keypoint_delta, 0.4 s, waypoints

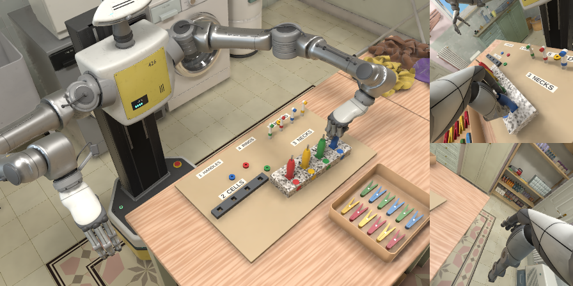R -322 827 490, 0 100 0, 57 0 -82, 104, tips 9 -10 133, 25 112 135, 7 113 135, -11 113 131. L 354 967 916, 0 100 0, 90 0 44, 13, tips 15 -30 134, 17 -70 136, 7 -49 67, -11 -47 60. Base. Camera 1076, -4 73 68, 100 6 0

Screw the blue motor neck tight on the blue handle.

R500500500 L500500500494500518509501485t499505500i500495500r500500500 B500500500
